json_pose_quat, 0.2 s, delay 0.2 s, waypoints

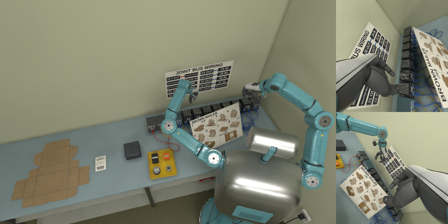R 364 107 597, 0 0 -100, 67 75 0, 14, tips 15 26 124, 15 67 126, 7 43 74. L 488 431 381, -9 5 -99, -91 40 10, 17, tips 15 -25 124, 15 -69 125, 6 -44 74. Base. Camera -516 299 1492, 60 19 -78, 25 -97 -5
{"right": {"position": [0.364, 0.107, 0.597], "rotation": [0.001, -0.357, -0.934, -0.002], "gripper": 0.014, "thumb": [0.015, 0.026, 0.124], "index": [0.015, 0.067, 0.126], "middle": [0.007, 0.043, 0.074]}, "left": {"position": [0.488, 0.431, 0.381], "rotation": [0.024, 0.545, -0.837, -0.045], "gripper": 0.017, "thumb": [0.015, -0.025, 0.124], "index": [0.015, -0.069, 0.125], "middle": [0.006, -0.044, 0.074]}, "base": [0.000, 0.000, 0.000]}

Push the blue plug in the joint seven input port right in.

{"done": true}
